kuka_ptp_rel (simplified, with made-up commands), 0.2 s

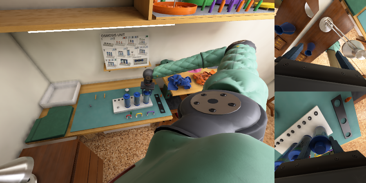R joints 61 87 -92 120 -108 65 87, 510 -537 159, 0 0 -100, -77 -64 0, 59. L joints 26 105 -20 134 104 -85 37, 470 494 514, 0 0 -100, 0 -100 0, 110. Torso joints 916. Base. Head -43 46. Camera 116 -55 836, 50 -47 -72, -68 -73 0

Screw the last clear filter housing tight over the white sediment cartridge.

R: PTP_REL {A1 0.89, A2 -0.03, A3 -0.96, A4 -0.01, A5 -0.01, A6 -0.13, A7 23.41}
R: GRIP(55.2)
